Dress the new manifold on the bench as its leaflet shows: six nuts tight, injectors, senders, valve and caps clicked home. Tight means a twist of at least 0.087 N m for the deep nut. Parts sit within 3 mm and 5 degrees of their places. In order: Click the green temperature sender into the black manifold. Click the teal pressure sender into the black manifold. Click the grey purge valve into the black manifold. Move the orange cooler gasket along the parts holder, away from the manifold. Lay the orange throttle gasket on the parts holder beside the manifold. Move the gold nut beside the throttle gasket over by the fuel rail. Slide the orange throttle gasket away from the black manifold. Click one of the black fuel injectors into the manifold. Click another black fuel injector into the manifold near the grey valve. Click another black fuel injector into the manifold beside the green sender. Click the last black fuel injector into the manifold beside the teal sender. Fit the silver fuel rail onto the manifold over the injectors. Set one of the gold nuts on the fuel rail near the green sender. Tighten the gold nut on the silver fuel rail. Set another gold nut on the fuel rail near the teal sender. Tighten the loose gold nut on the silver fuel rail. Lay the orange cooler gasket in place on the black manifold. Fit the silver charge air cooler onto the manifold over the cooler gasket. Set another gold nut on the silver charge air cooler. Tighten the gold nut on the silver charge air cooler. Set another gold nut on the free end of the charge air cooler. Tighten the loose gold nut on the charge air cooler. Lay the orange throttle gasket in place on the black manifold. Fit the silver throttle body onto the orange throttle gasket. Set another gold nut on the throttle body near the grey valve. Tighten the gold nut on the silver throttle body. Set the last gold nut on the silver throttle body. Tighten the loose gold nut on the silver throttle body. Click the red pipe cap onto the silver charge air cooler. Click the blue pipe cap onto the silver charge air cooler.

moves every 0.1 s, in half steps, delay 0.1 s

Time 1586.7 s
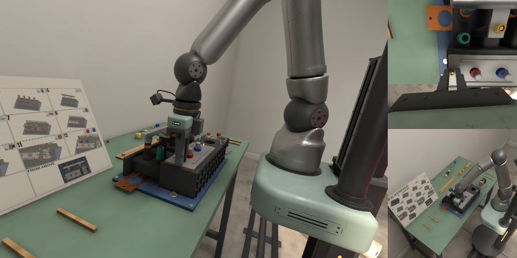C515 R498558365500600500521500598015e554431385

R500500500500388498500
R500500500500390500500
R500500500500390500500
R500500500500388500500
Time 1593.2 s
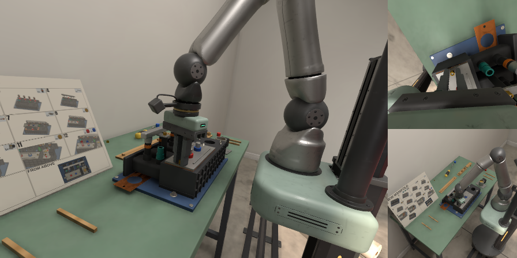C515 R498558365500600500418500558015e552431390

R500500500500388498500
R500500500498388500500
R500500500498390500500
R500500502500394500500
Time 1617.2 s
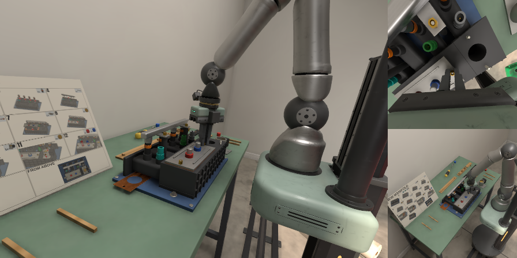C515 R515558405500600500589500546009e569426397

R500500500500610500500
R500500500500612500500
R498500500500612500500
R498500500500610500500
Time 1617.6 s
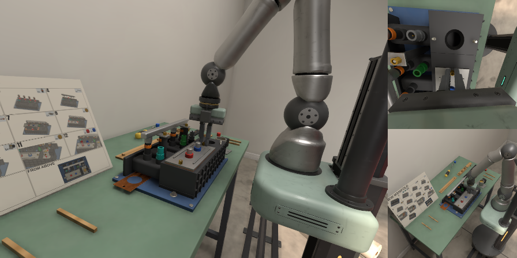C515 R515558405500600500594500465009e568426396

R498500500500610502500
R498500500500608502500
R498500500500594500500
R498500500500574500510
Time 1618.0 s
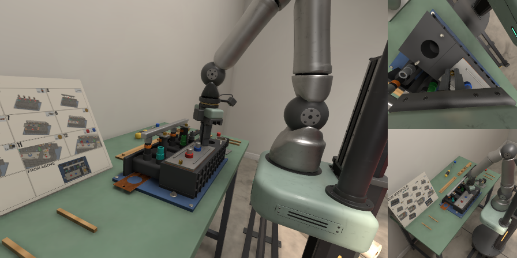C515 R515558405500600500539500408009e568426396

R498500500500542500506
hold
hold
R502500500500492500500
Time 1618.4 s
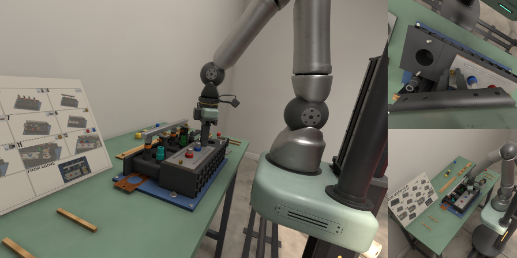C515 R515558405500600500513500401015e568426395

R502500500500462500500
R500500500500428500500
R500500500500404500500
R500500500500394500500
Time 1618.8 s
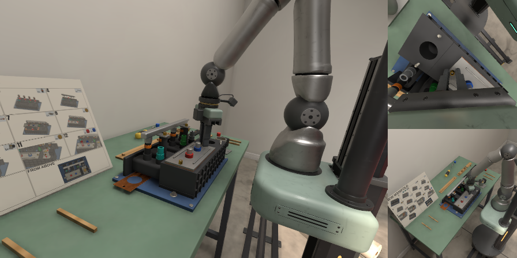C515 R515558405500600500549500413015e568426396

R500500500500390500500e504502509
R500500500500388500500
R500500500500388500500
R500500498500390500500
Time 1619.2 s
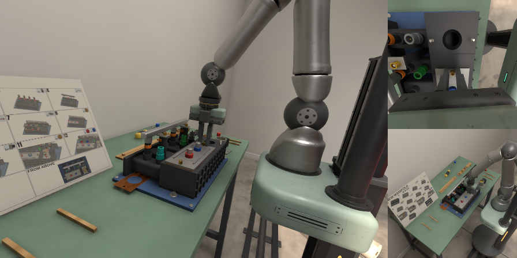C515 R515558405500600500598500478015e569426397

R500500500500390500500
R500500502500388500500
R500500500500388500500
R500500500500390498500
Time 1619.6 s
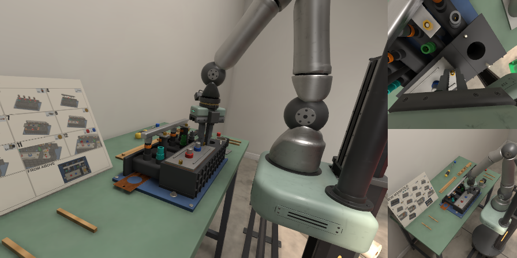C515 R515558405500600500582500558015e569426398

R500500500500390498500
R500500500500388500500
R500500500500388500500
R500500500500390500500
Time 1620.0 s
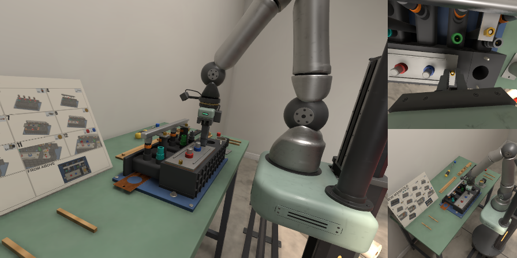C515 R515558405500600500511500599015e569426398

R500500500500390500500
R500500500500388500500
R500500500500388498500
R500500500500388498500
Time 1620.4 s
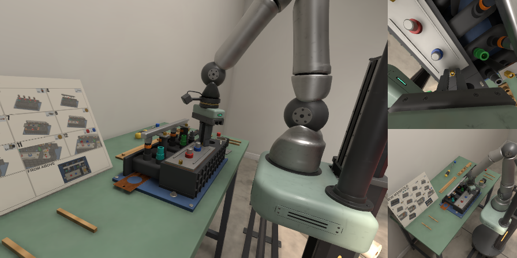C515 R515558405500600500433500574015e569426399

R500500500500390500500e503500513
R500500500500390502500
R500500502500388500500
R500500500500392500500
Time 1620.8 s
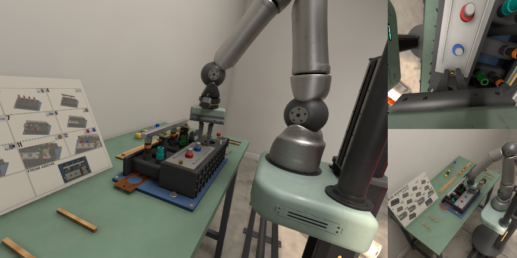C515 R515558405500600500400500499015e570427402

R500500500500408500500
R500500500500428500485
R500500500500458500500
R500500500
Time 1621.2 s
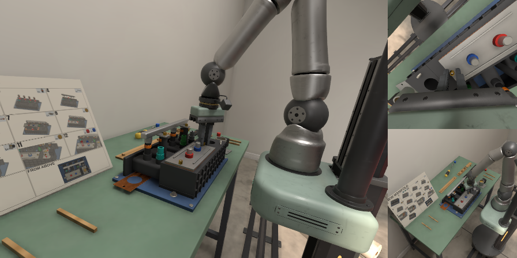C515 R515558405500600500420500441009e570427403

hold
hold
hold
R500500500500538500500
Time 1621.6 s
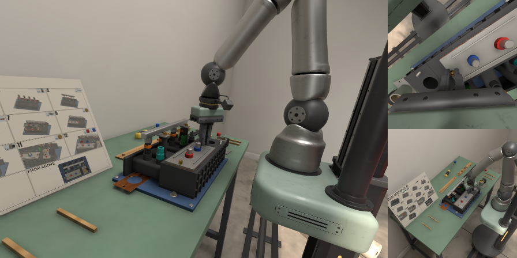C515 R515558405500600500421500439009e570427403

R500500500500578500500
R500500500500600500500
R500500500500608500500
R498500500500612500500
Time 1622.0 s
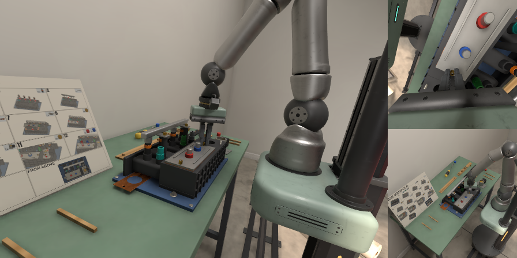C515 R515558405500600500400500493009e570427402

R498500500500612500500
R498502500502612500500
R498502500502614500500
R498502500500614502500
